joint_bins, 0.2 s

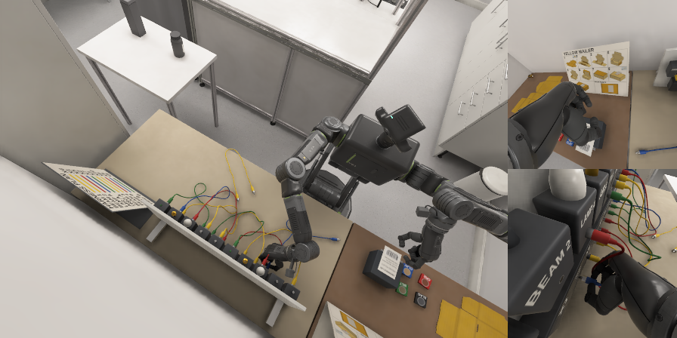R joints 109 12 -107 59 -110 89 -32, 707 -157 41, 42 13 -90, -2 -99 -15, 1, tips 17 34 106, 18 56 109, 6 45 62, -10 43 56, -22 42 51. L joints 147 44 -92 108 -88 100 -79, 471 178 321, 16 -23 -96, -82 -58 0, 12, tips 17 -28 107, 17 -66 108, 6 -43 74, -10 -40 66, -21 -39 59. Torso joints 172. Base. Camera 848 -255 1105, -42 -16 -89, -51 85 9

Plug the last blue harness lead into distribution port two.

127 125 128 121 128 127 124 0 128 128 128 128 128 128 128 128 128 128 128 128 128 128 128 128 128 128 128 128 128 128 33 128 128 128 128 128 128 128 128 128 128 128 128 128 128 128 128 128 128 128
